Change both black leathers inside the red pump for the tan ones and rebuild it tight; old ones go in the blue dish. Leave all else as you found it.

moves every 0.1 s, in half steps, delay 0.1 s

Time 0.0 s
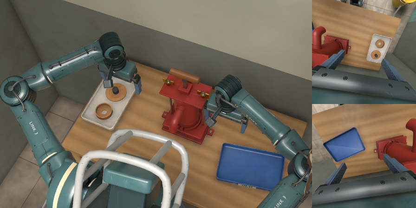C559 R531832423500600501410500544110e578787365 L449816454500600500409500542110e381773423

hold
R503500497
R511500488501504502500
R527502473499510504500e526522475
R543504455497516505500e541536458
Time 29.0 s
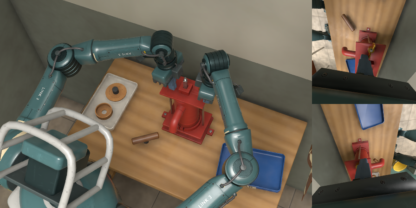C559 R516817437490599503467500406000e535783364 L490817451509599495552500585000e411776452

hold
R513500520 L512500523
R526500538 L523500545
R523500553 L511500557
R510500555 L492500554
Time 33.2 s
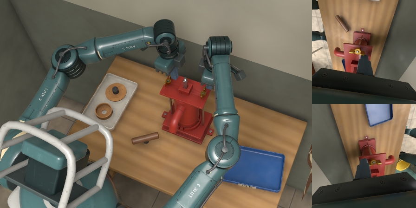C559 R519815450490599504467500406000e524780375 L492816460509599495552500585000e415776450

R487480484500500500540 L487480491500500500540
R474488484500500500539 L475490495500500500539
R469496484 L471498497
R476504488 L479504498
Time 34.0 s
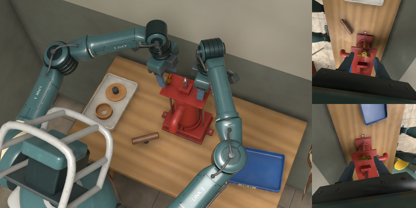C559 R514813445490599504466500406057e528780371 L487814458509599495552500585057e409775453

R501530502498508501500 L500528500
R500518500 L500518500
hold
hold
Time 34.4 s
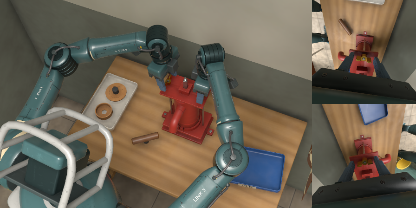C559 R514819445490599503462499407057e529783371 L487819458509599495552500585057e408777454

R500500500500500500460 L500498500500500500460
R500500500500500500460 L500498500500500500460
R500500500500500500460 L500500500500500500460
R501500502502500499460 L500500500500500500460
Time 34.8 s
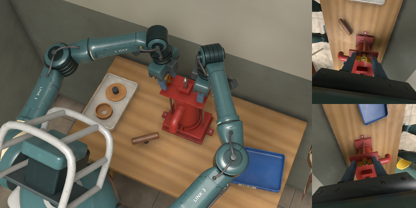C559 R514819444490599503462499407044e529783371 L487819458509599495552500585042e408777454

R502500504502500499490 L501502502500500500490
R502500504502500499490 L500500500500500500490
R502500504500500500490 L500500500500500500490
hold
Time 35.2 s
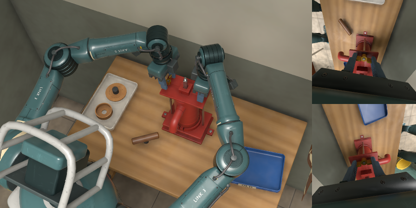C559 R514818444490599504462500407041e529783370 L487819457509599495552500585041e408777454

hold
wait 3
R502488504 L501490502
R502476504 L501476502
R502464504 L500464500
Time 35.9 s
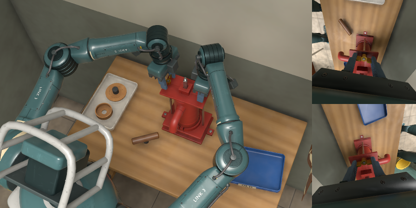C559 R514818444490599503462499407041e529783371 L487819458509599495552500585041e408777454

R501462502 L498464501
R501474488 L487478502
R502492470500502500500 L473494500
R505502444500504500500e545498448 L448506500
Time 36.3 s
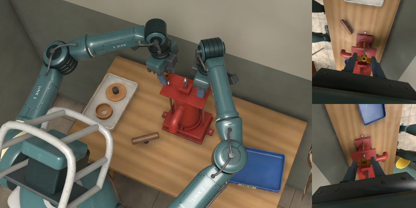C559 R514811444490599504462500407041e528779370 L486812458509599495552500585041e408774453

R506508420498506501500e557498426 L426514500
R507520409498506501500 L419532499
R505540410498508501500 L428556501498500501500
R505570435498506501500 L455582500
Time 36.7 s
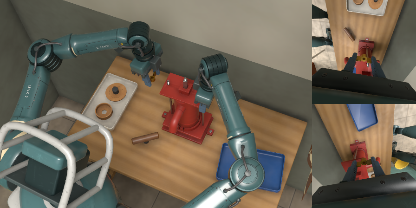C559 R515813429491599504459500409041e539780357 L472815458509599495552499585041e393776458

R502592465498504501500 L481596498
R502608486498504501500 L496604500
R500610496500504500500 L498606501e493538504
R499610498500504500500 L500606500e499540503
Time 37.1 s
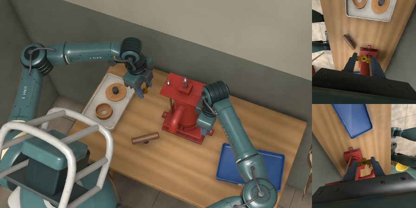C559 R516831419490599504455499411041e545790347 L466835458509599494552500586041e386786460

R500610500500504500500e499558494 L500604500
R500610500500504500500e495564496 L500604500
R500608500e494556496 L500602500
R499604498502502499500e493544499 L499600498
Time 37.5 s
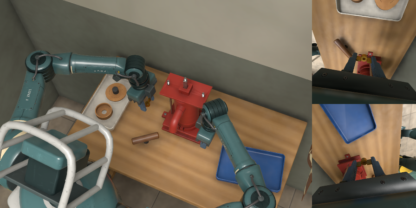C559 R516855419490599504453498412041e545802346 L466858458508599494552500585041e386795460

R501600497 L499592498
R501580497500502500500 L500572500
R500554500 L500548500
R500534500 L500530500
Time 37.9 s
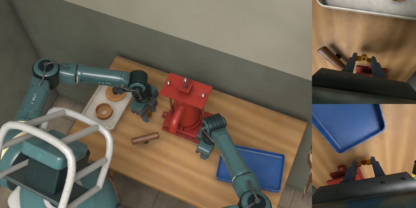C559 R516876419490599504451499413041e543811345 L466877458508599495552500585041e388804459

R500522500 L500520500
R500510500 L500510500
hold
hold
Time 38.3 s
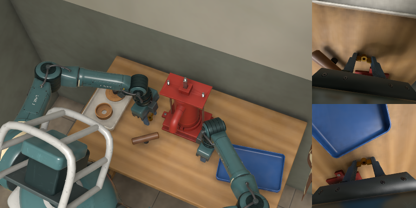C559 R516881419490599504451499413041e543813346 L466881458509599495552500585041e389807458

R500504500500500500516 L500502500498500501516
hold
L500502500
hold
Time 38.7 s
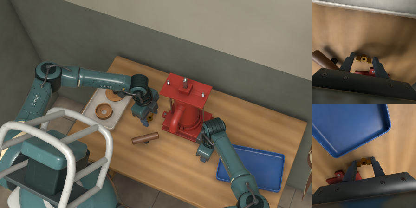C559 R516881419490599504451499413041e543813346 L466882458508599494552500585057e389807458

hold
hold
hold
hold
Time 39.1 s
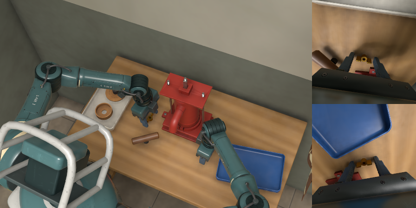C559 R516881419490599504451499413057e543813346 L466882458508599494552501585057e389807458

R498492501 L500494500
R498480501 L500482500
R500458500501494497500 L500460500498500496500
R502432499504484495500 L500434500495502489500
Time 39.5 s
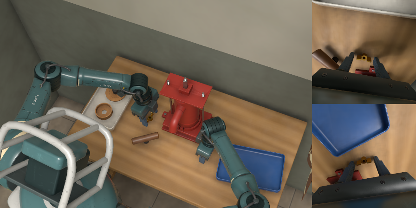C559 R515878419490599504452499413057e543812346 L466879458509599494552501585057e389806459

R500410500510470493500 L500414500488502481500
R499398498514456488500 L501402502483504475500
R499390498517448485500 L505396506477504469540
R499392498516446483500 L510396511476504467540
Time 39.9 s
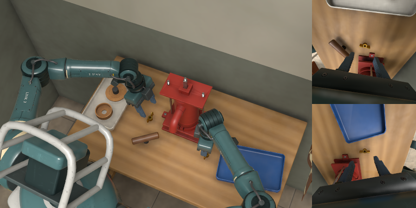C559 R515859419496599511475510404057e546804343 L466860458523596485554501584057e380801460

R500390500515446481500 L513394516476504465540e462480499
R499392498514446479500e509444491 L516394519477504464540e475484499
R495392503513444478500 L517398520478504466534
R488394511512444476500 L517408520480502470500
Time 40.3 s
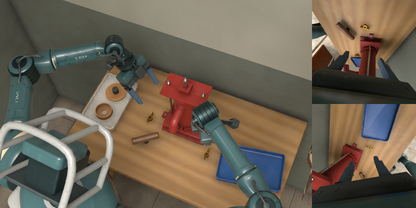C559 R515835418504597522517521404057e548793340 L469838461546583468557501582090e372797460

R473406527510442472500 L514426518484502477500
R456420545510442470500 L508448512489502483500
R445442564509444469500 L505474504495500489500
R441458577507446470500 L501492502498500496500
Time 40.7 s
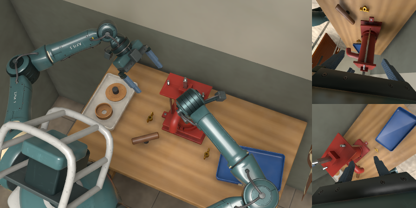C559 R508817425513593533560520422057e545783346 L471824464557571459558500581110e371797460

R452474585505450470505
R469490590505454470500
R486500579505462475500
R497504555504474482500
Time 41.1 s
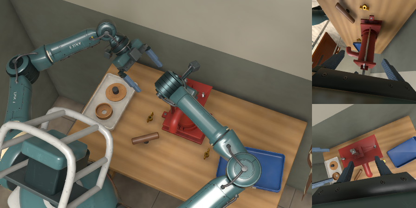C559 R499812443520589542586505449062e536778361 L471823464558571459558500581110e371797460

R501504529502486490500
R501504511
R502502504502500499500
hold
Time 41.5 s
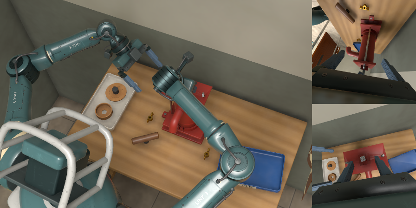C559 R499813449521587545591500458062e532778365 L471823464558571459558500581110e371797460

R500500500
hold
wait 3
R503512505
R507526510500498500500
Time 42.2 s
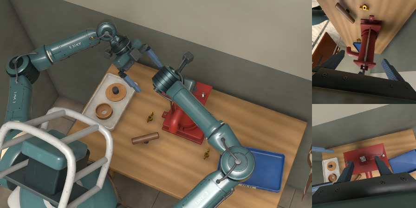C559 R499813449522587545590500457062e533778365 L471823464558571459558500581110e371797460

R508532512
R506528512500498500500
R504518507
hold
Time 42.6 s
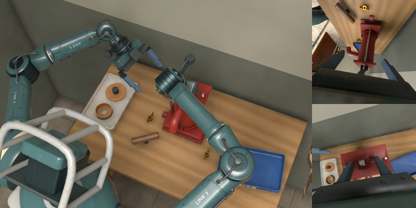C559 R500818451521587545591500458062e533781366 L471823464558571459558500581110e371797460

hold
R500500500500500500460
R500500500500500500460
R500500500500500500460
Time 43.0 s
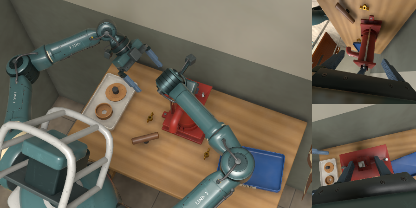C559 R501819452521587545591500458056e533781366 L471823464558571459558500581110e371797460

R498500501500500500460
R500500500500500500460
R500500500500500500464
hold
hold
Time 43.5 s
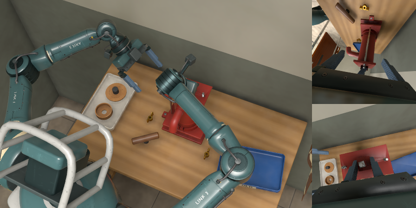C559 R501819452521587545591500459036e533781366 L471823464558571459558500581110e371797460

R500486500
R500472500
R500454500 L500498500
R500440500
R500426500e490458498
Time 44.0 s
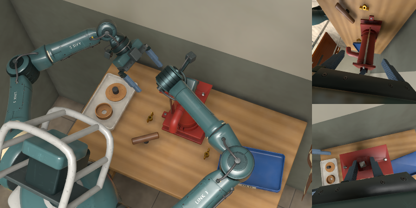C559 R501815452520587545591500459036e532779366 L471823464558571459558500581110e371797460

R499412498
R501408497
R507418496
R525450487
